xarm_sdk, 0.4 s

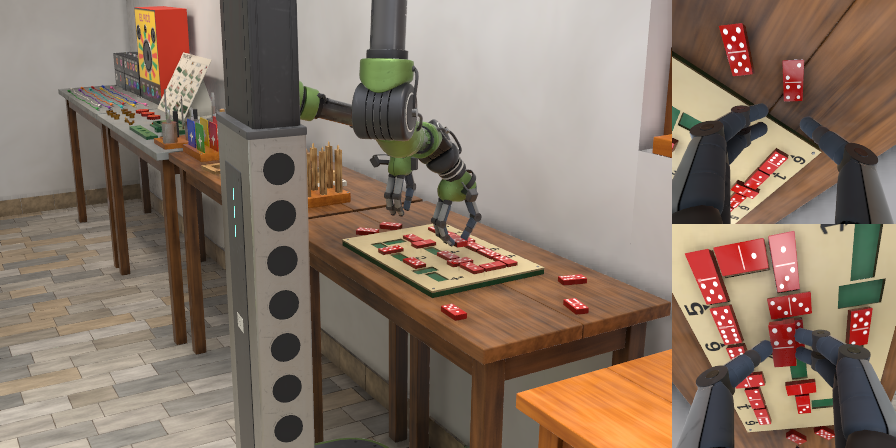R 318 -31 867, 0 -1 -100, -100 -4 0, 23, tips 0 -21 145, 12 19 146, -12 19 147. L 317 253 864, 0 -1 -100, 79 61 0, 35, tips 0 27 145, 12 -26 147, -12 -26 147. Base. Camera -585 -1649 1452, 34 90 -29, 93 -36 -2
right.set_servo_cartesian([318.1, -30.7, 866.9, -179.9, -0.3, -87.9])
right.set_gripper_position(152)
right.move_thumb(0.0, -20.5, 145.0)
right.move_index(11.5, 19.3, 146.5)
right.move_middle(-11.5, 18.9, 146.8)
left.set_servo_cartesian([317.4, 252.5, 863.9, -179.9, 0.3, 127.6])
left.set_gripper_position(237)
left.move_thumb(0.0, 26.6, 145.4)
left.move_index(11.5, -25.7, 146.8)
left.move_middle(-11.5, -25.6, 146.6)
base.move(0.0, 0.0, 0.0)

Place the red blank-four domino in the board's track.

right.set_servo_cartesian([297.8, 36.4, 848.4, -180.4, 0.1, -84.3])
right.set_gripper_position(52)
right.move_thumb(0.0, -12.1, 142.3)
right.move_index(11.5, 13.1, 144.7)
right.move_middle(-11.5, 11.9, 144.8)
left.set_servo_cartesian([302.3, 286.7, 844.4, -180.1, 0.0, 134.6])
left.set_gripper_position(236)
left.move_thumb(0.0, 26.4, 145.3)
left.move_index(11.5, -25.9, 146.7)
left.move_middle(-11.5, -25.0, 146.6)
base.move(-0.1, 0.1, 0.0)
